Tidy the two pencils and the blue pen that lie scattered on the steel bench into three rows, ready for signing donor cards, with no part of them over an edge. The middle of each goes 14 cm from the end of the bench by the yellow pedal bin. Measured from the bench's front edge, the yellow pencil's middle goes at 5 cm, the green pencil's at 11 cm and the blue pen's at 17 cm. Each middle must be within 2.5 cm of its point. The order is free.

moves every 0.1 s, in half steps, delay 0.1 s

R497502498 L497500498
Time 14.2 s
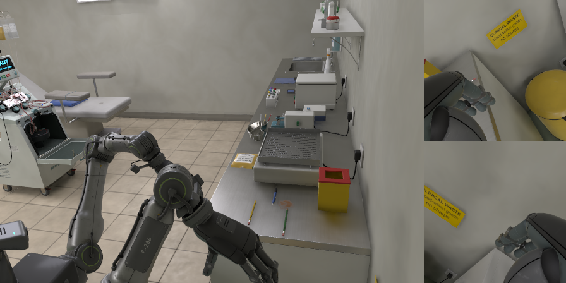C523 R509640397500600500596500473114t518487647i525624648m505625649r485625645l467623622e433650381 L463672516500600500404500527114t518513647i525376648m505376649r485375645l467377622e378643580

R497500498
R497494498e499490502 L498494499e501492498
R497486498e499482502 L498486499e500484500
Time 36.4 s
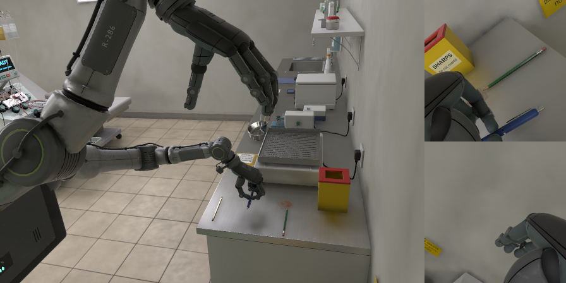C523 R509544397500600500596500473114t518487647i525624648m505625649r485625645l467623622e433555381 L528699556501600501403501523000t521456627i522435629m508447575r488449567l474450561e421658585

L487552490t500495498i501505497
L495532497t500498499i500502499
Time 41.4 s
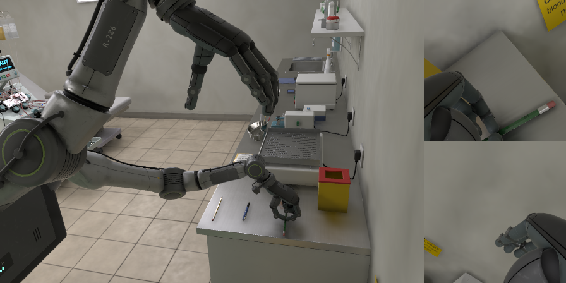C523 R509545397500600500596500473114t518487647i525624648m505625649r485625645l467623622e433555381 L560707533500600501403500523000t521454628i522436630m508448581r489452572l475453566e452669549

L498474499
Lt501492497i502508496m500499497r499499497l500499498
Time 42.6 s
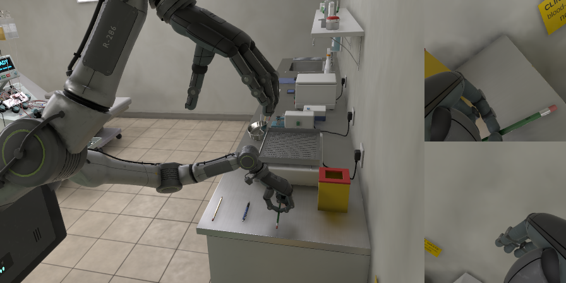C523 R509545397500600500596500473114t518487647i525624648m505625649r485625645l467623622e433555381 L552699537500600501403500522000t521454628i523436630m508446575r488449567l474451561e446667558

L390490551499498502500
L387496552
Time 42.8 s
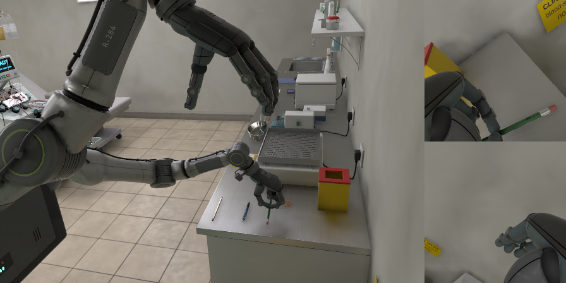C523 R509544397500600500596500473114t518487647i525624648m505625649r485625645l467623622e433555381 L543697541501600500402501522000t521454628i523436630m508446575r488449567l474451561e439666567

L387498552499498502500
L387502552
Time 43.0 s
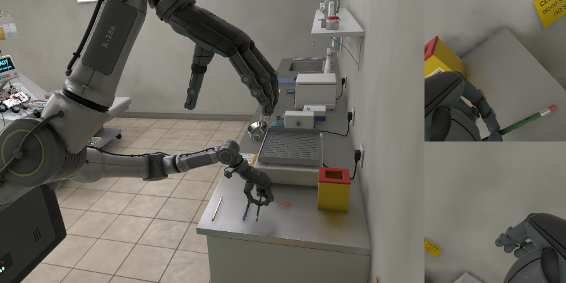C523 R509545397500600500596500473114t518487647i525624648m505625649r485625645l467623622e433555381 L534696546501600501402501521000t521454628i523436630m508446575r488449567l474451561e430663576

L390512551499498502500i501508494r500499499l500499499
L399528548
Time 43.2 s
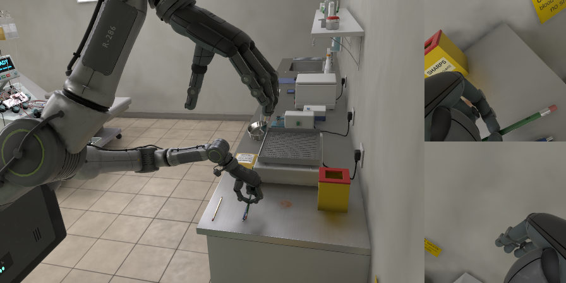C523 R509545397500600500596500473114t518487647i525624648m505625649r485625645l467623622e433555381 L524696550501600501402501521000t521454628i523436630m508446575r488449567l474451561e420658585

L426546536
L455558519
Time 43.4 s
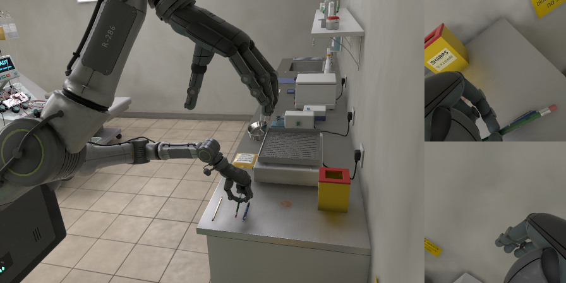C523 R509544397500600500596500473114t518487647i525624648m505625649r485625645l467623622e433555381 L515698555501600501402500520000t521454628i524436630m508446575r488448567l474450560e411651592

L480554506
L492544502t500495498i500506496
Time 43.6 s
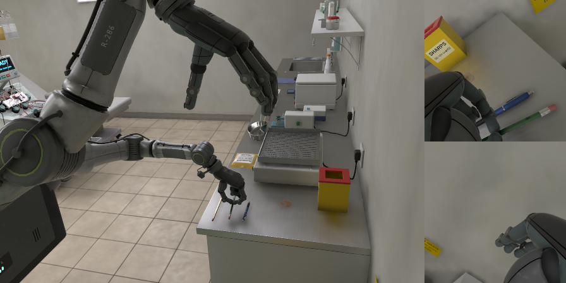C523 R509544397500600500596500473114t518487647i525624648m505625649r485625645l467623622e433555381 L511703557500600500402500520000t521454628i524436630m508446575r488448566l474450560e406650595

L497526501t500498500i500502499
L496516500t500501500i501500500
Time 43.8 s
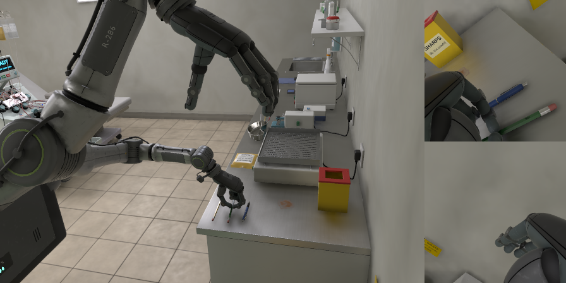C523 R509545397500600500596500473114t518487647i525624648m505625649r485625645l467623622e433555381 L510707557500600500402500520000t521454628i523436630m508446575r488448566l474450560e405653594

L497506498500500500500i500499500
L498502499i500499500
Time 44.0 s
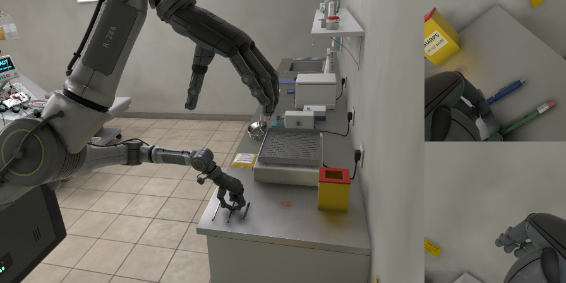C523 R509545397500600500596500473114t518487647i525624648m505625649r485625645l467623622e433555381 L510709558500600500402500520000t521454628i523436630m508446575r488448566l474450560e405655593

Lt500501500i500498500
L498500499t500503500i500497500
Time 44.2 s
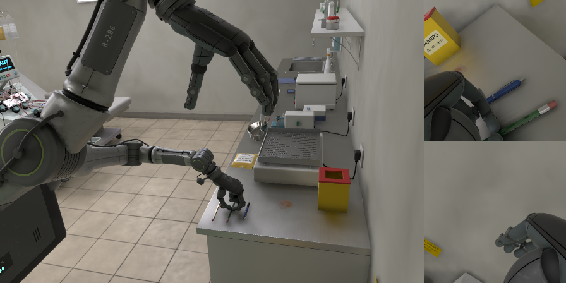C523 R509544397500600500596500473114t518487647i525624648m505625649r485625645l467623622e433555381 L510709558500600500402500520000t521455628i523435630m508446575r488448566l474450560e405655593

Lt500507500i499493500m500501504r500502503l501502502
Li498493500m500501507l500501504
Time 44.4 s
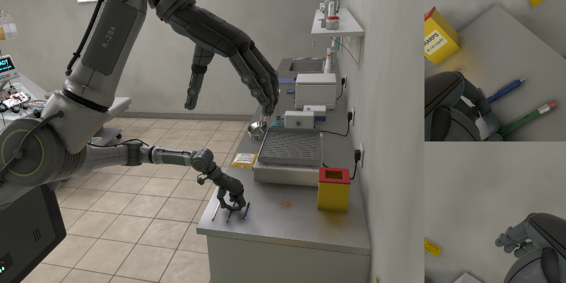C523 R509545397500600500596500473114t518487647i525624648m505625649r485625645l467623622e433555381 L510709558500600500402500520000t521456628i523433630m508446575r488448566l474450560e405655593

Lm500500507r500503508l501502507
Lm499500507r500500505l501502506
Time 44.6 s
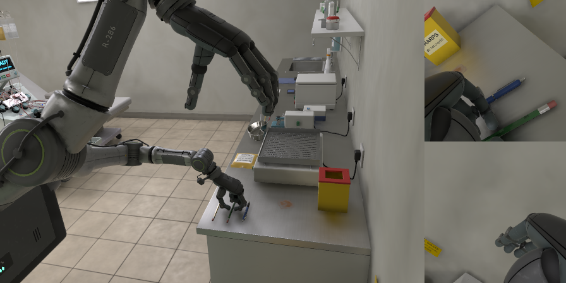C523 R509545397500600500596500473114t518487647i525624648m505625649r485625645l467623622e433555381 L510709558500600500402500520005t521461628i522428630m508447579r488450569l474451562e405655593

L498496499m499501506r500501503l500500504
L498480499m500501505r500500502l500500502
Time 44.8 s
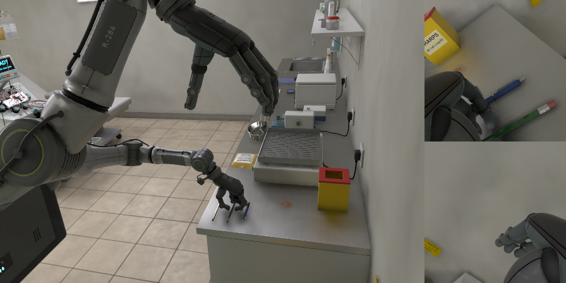C523 R509545397500600500596500473114t518487647i525624648m505625649r485625645l467623622e433555381 L510709558500600500402500520007t521462628i522427630m508447583r488451573l474453567e405655593

L496458500m500500502r500500502l500500502
L490424501m500500501r500500502
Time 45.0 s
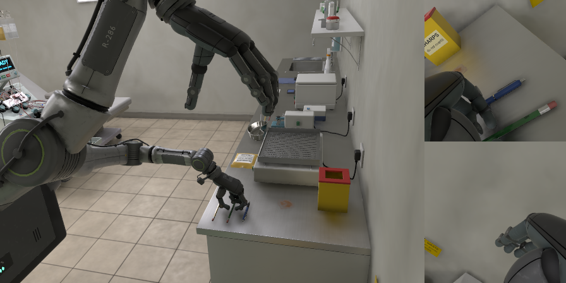C523 R509545397500600500596500473114t518487647i525624648m505625649r485625645l467623622e433555381 L510708558500600500402500520007t521462628i522426630m507448587r489451574l474452568e405654594

L480400502t500501500i500499499r500500502
L472398506t500505500i499495499r500500502l501501501
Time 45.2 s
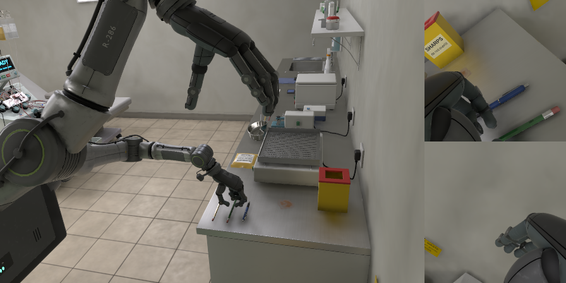C523 R509545397500600500596500473114t518487647i525624648m505625649r485625645l467623622e433555381 L509703558500600500402500520007t521462628i522426630m507448588r489451576l474453570e405649595

L464412508t499508500i498492499r500500502
L461426509t499510500i498490500r500501502
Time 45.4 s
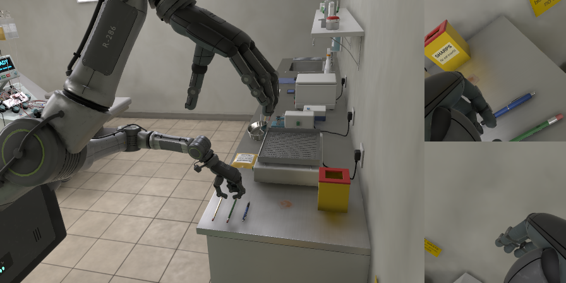C523 R509545397500600500596500473114t518487647i525624648m505625649r485625645l467623622e433555381 L508694558500600500402500520009t521463628i521425629m507448588r489451577l474453570e404636599

L466440509t499510502i499491500
L471452508t499506500
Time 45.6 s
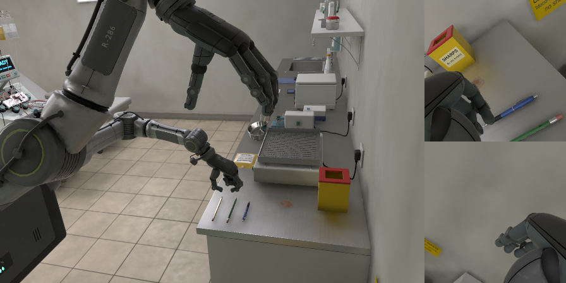C523 R509545397500600500596500473114t518487647i525624648m505625649r485625645l467623622e433555381 L504687559500600500402500520019t520470628i520418629m507448588r489452578l475454571e402622601

L476464504
L483476501
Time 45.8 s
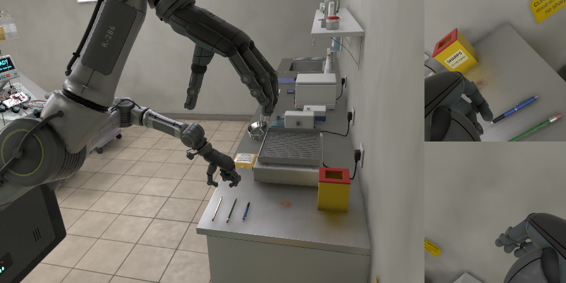C523 R509545397500600500596500473114t518487647i525624648m505625649r485625645l467623622e433555381 L502682560500600500402500520027t520475629i520413629m507448588r489452579l475454571e401608601

L489488498
hold
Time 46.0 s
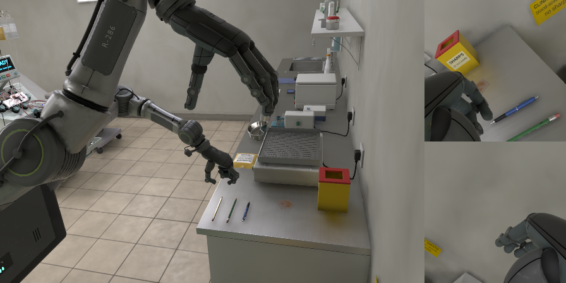C523 R509545397500600500596500473114t518487647i525624648m505625649r485625645l467623622e433555381 L501680560500600500402500520027t519475628i520413629m507448588r489452579l475454571e402596599

hold
hold
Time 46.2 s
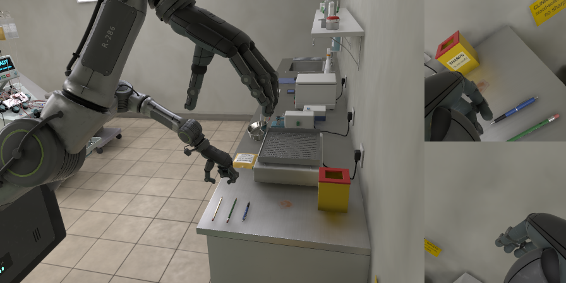C523 R509545397500600500596500473114t518487647i525624648m505625649r485625645l467623622e433555381 L500679560500600500402500520027t519475628i520413629m507448588r489452579l475454571e403593598

hold
hold
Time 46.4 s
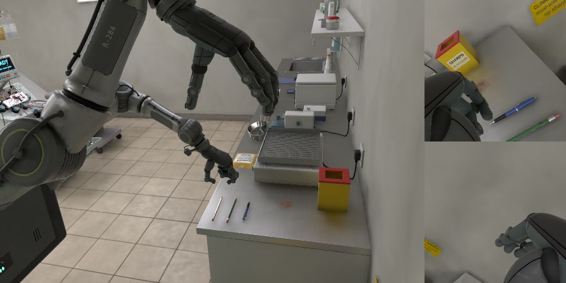C523 R509545397500600500596500473114t518487647i525624648m505625649r485625645l467623622e433555381 L500679560500600500402500520027t519475628i520413629m507448588r489452579l475454571e403593598

hold
L493498500
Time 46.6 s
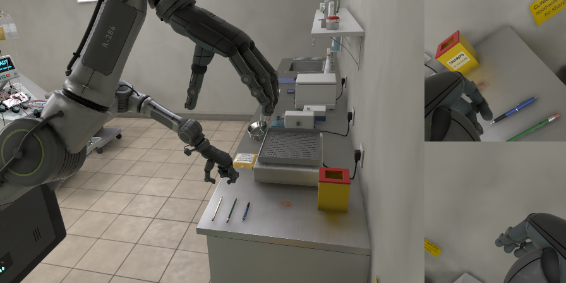C523 R509545397500600500596500473114t518487647i525624648m505625649r485625645l467623622e433555381 L500679560500600500402500520027t519475628i520413629m507448588r489452579l475454571e403593598

hold
hold
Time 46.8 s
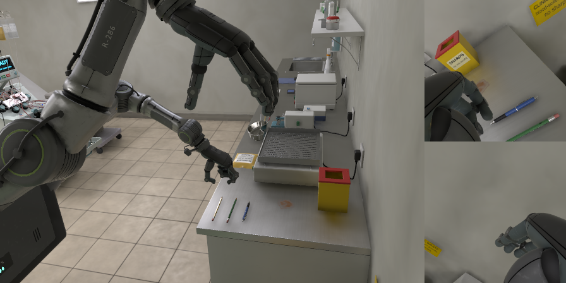C523 R509545397500600500596500473114t518487647i525624648m505625649r485625645l467623622e433555381 L500679560500600500402500520027t519475628i520413629m507448588r489452579l475454571e403593598

hold
hold
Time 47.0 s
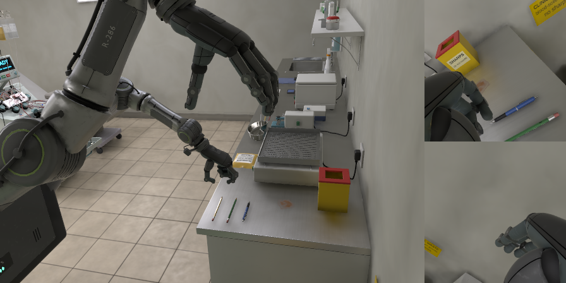C523 R509545397500600500596500473114t518487647i525624648m505625649r485625645l467623622e433555381 L500679560500600500402500520027t519475628i520413629m507448588r489452579l475454571e404590597

L496500500
hold
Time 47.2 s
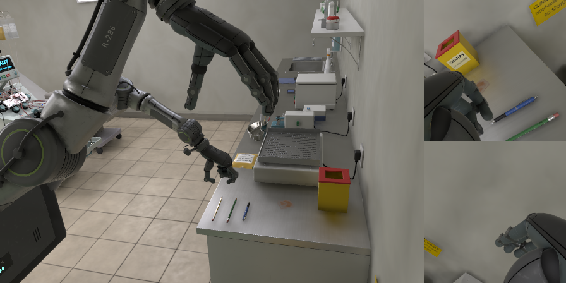C523 R509545397500600500596500473114t518487647i525624648m505625649r485625645l467623622e433555381 L500679560500600500402500520027t519475628i520413629m507448588r489452579l475454571e404590597

hold
hold
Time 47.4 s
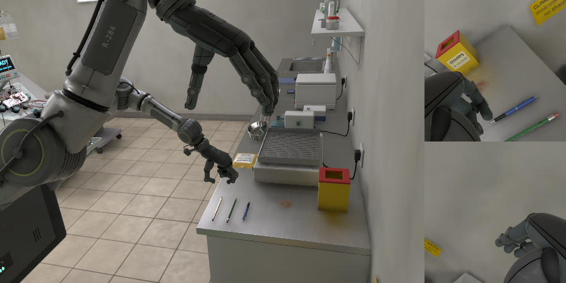C523 R509545397500600500596500473114t518487647i525624648m505625649r485625645l467623622e433555381 L500679560500600500402500520027t519475628i520413629m507448588r489452579l475454571e404590597

hold
hold
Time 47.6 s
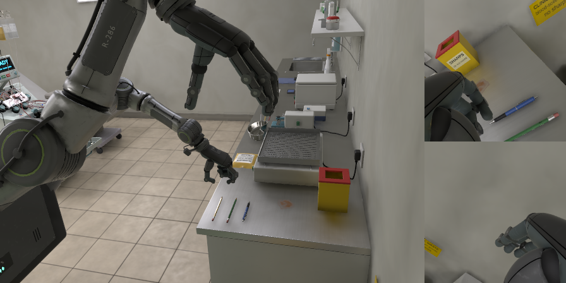C523 R509545397500600500596500473114t518487647i525624648m505625649r485625645l467623622e433555381 L500679560500600500402500520027t519475628i520413629m507448588r489452579l475454571e404590597

hold
hold
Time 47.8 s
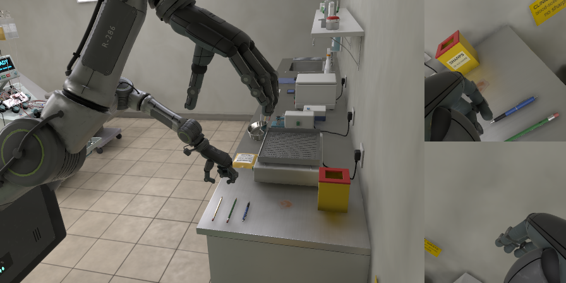C523 R509545397500600500596500473114t518487647i525624648m505625649r485625645l467623622e433555381 L500679560500600500402500520027t519475628i520413629m507448588r489452579l475454571e404590597

hold
hold
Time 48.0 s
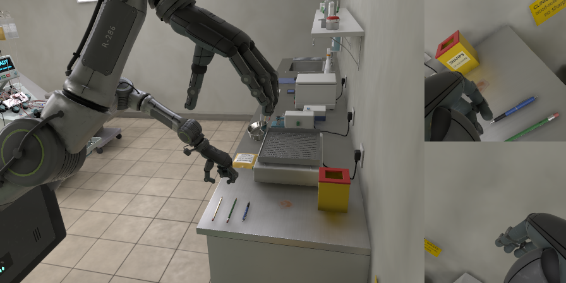C523 R509545397500600500596500473114t518487647i525624648m505625649r485625645l467623622e433555381 L500679560500600500402500520027t519475628i520413629m507448588r489452579l475454571e404590597

done
